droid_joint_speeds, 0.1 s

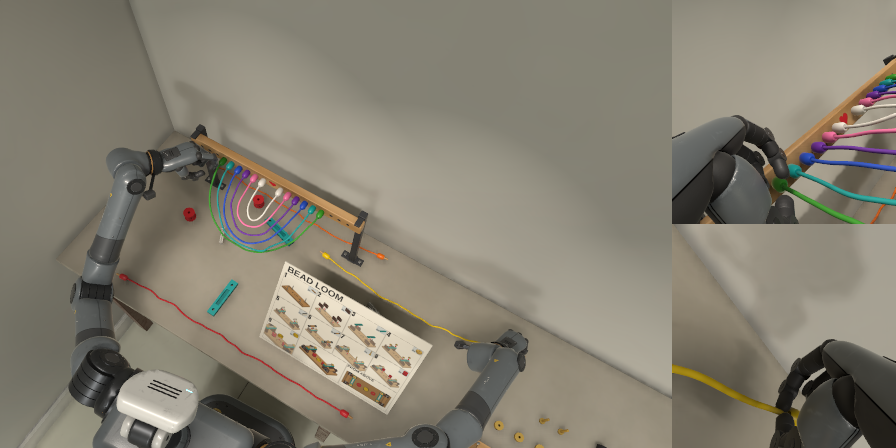R joints 87 81 -120 57 -103 26 -153, 635 -650 58, 0 -48 -88, 95 -27 14, 0, tips 17 37 109, 24 52 109, 6 45 63, -14 43 57. L joints 33 48 12 100 78 -73 -11, 652 317 285, 36 -38 -85, -74 44 -51, 6, tips 17 -30 108, 25 -62 109, 6 -44 75, -13 -41 67. Torso joints 551. Base. Camera 93 -249 1465, 43 14 -89, 43 -90 7

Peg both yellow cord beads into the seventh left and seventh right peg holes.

[0.13, 0.12, 0.05, 0.13, -0.17, -0.07, 0.19, 1.00, 0.000, 0.000, 0.000, 0.000, 0.000, 0.000, 0.000, 0.000, 0.000, 0.000, 0.000, 0.000, -0.13, 0.00, -0.01, 0.17, -0.22, 0.05, 0.42, 0.94, 0.000, 0.000, 0.000, 0.000, 0.000, 0.000, 0.000, 0.000, 0.000, 0.000, 0.000, 0.000, 0.001, 0.000, 0.000, 0.00]
